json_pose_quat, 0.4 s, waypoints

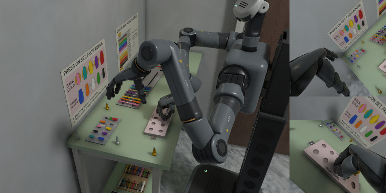R 350 182 37, 3 2 -100, 96 29 4, 2, tips 16 36 123, 24 54 125, 6 57 124, -14 43 56. L 381 471 315, 0 0 -100, -100 0 0, 96, tips 17 13 122, 29 -106 123, 6 -107 125, -18 -107 121. Base. Camera -5 1107 790, 38 -75 -54, -89 -45 0
{"right": {"position": [0.350, 0.182, 0.037], "rotation": [0.008, 0.595, 0.804, 0.018], "gripper": 0.002, "thumb": [0.016, 0.036, 0.123], "index": [0.024, 0.054, 0.125], "middle": [0.006, 0.057, 0.124], "ring": [-0.014, 0.043, 0.056]}, "left": {"position": [0.381, 0.471, 0.315], "rotation": [0.000, 0.707, -0.707, 0.000], "gripper": 0.096, "thumb": [0.017, 0.013, 0.122], "index": [0.029, -0.106, 0.123], "middle": [0.006, -0.107, 0.125], "ring": [-0.018, -0.107, 0.121]}, "base": [0.000, 0.000, 0.000]}

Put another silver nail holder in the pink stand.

{"right": {"gripper": 0.006, "thumb": [0.016, 0.035, 0.123], "index": [0.024, 0.056, 0.125], "middle": [0.006, 0.059, 0.124]}}
